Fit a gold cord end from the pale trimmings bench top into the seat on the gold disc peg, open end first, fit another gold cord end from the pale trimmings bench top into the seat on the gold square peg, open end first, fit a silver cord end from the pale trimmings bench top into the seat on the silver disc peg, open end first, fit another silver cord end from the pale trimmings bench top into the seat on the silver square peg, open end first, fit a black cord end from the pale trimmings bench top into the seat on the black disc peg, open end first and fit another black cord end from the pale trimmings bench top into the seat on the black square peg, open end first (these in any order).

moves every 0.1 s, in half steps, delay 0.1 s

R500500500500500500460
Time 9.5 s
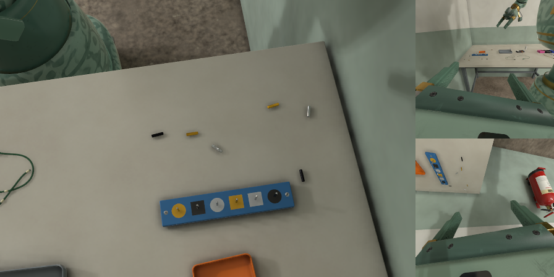C571 R445589322562573529450508586110e429481287 L452607455520508402405526483110e372582498

R508506499507494497460
R518518496516484495460
R533536492523474489460
R545554488526464482475
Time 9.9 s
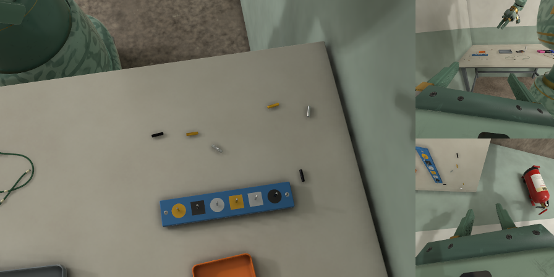C571 R448592321561569539444503583035e428483286 L452607456520508402405526483110e372582498

R555568485517456473500
R558578485502452467500
R561580485481452462500
R561580485460454459500
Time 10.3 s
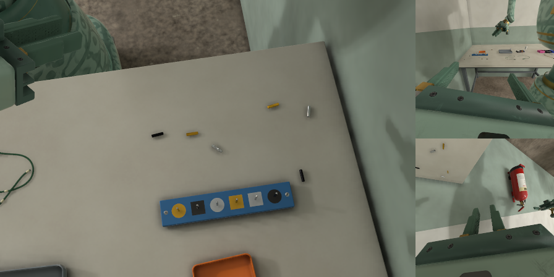C571 R460607319557553563422511561024e423503279 L452607455520509402405526483110e372582498

R558574485443454459500
R554568487431456462500
R549562486423458469500
R545558488420460474500
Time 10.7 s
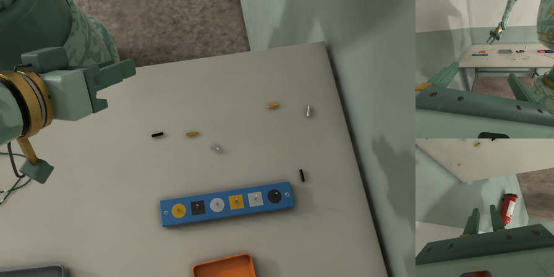C571 R472622316553562558417552520024e417520277 L452607455520508402405526483110e372582498

R539548491425464481500
R530540497432470488500
R521536495439472493500
R519538491432470495500
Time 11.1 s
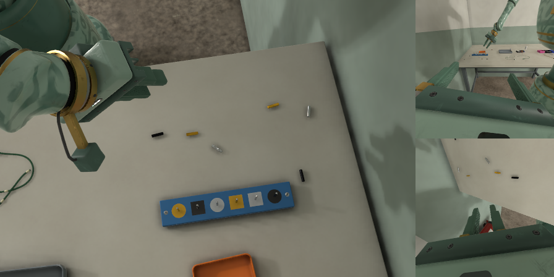C571 R479632315551579534427561469024e414528278 L452607455520508402405526483110e372582498

R527540490420468494500e461602534
R530540489416468496500e484602545
R532538493418470500500e503594554
R524532498429476503500e512582555
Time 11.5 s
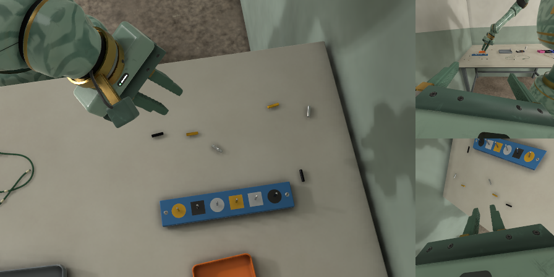C571 R485641312550587499441533426024e406547283 L452607455520508402405526483110e372582498

R517524500443482503500e515564551
R510518500460488504500
R506512502476494502500
R503506502488498499500
